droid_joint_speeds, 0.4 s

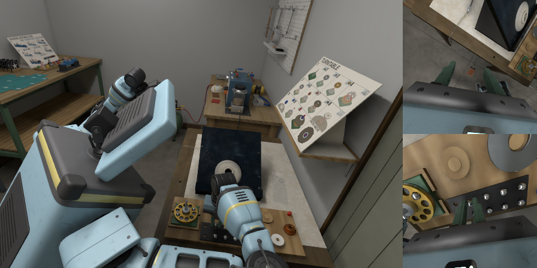R joints 132 53 -95 121 94 -88 27, 453 -227 42, 0 1 -100, 65 -76 -1, 15. L joints 122 52 -38 115 93 -115 35, 484 272 280, 38 -19 -91, -42 -91 1, 65. Torso joints 261. Base. Camera 26 -569 756, 58 64 -51, 77 -63 8

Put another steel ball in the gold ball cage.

[0.26, -0.22, 0.13, 0.06, 0.32, -0.15, 0.29, 0.88, 0.00, 0.00, 0.00, 0.00, 0.00, 0.00, 0.00, 0.41, 0.001, 0.000, 0.000, 0.000]
